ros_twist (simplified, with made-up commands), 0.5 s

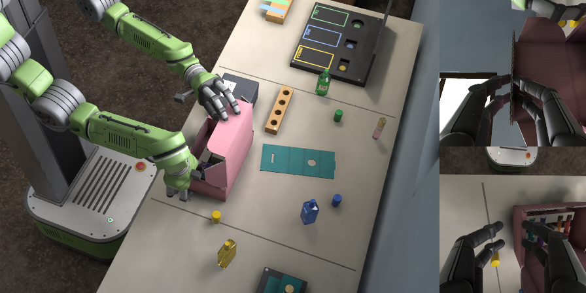R 518 -184 875, 1 25 -97, 0 97 25, 30, tips 18 -23 146, 18 23 147, -18 23 146, -18 -23 146. L 574 -27 1000, 82 -57 5, 5 0 -100, 0, tips 18 6 145, 18 -8 146, -18 -6 146, -18 8 146. Base. Camera 852 -795 2094, -20 51 -83, 93 37 0

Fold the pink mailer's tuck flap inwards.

right_twist: {linear: {x: 0.000, y: 0.000, z: 0.000}, angular: {x: 0.00, y: 0.00, z: 0.00}}
right_gripper: {position: 0.029}
right_thumb: {thumb_x: 0.000, thumb_y: 0.000, thumb_z: 0.000}
right_index: {index_x: 0.000, index_y: 0.000, index_z: 0.000}
right_middle: {middle_x: 0.000, middle_y: 0.000, middle_z: 0.000}
right_ring: {ring_x: 0.000, ring_y: 0.000, ring_z: 0.000}
left_twist: {linear: {x: 0.005, y: 0.001, z: -0.020}, angular: {x: 0.00, y: -0.54, z: 0.01}}
left_gripper: {position: 0.000}
left_thumb: {thumb_x: 0.000, thumb_y: 0.000, thumb_z: 0.000}
left_index: {index_x: 0.000, index_y: 0.000, index_z: 0.000}
left_middle: {middle_x: 0.000, middle_y: 0.000, middle_z: 0.000}
left_ring: {ring_x: 0.000, ring_y: 0.000, ring_z: 0.000}
cmd_vel: {linear: {x: 0.000, y: 0.000}, angular: {z: 0.000}}
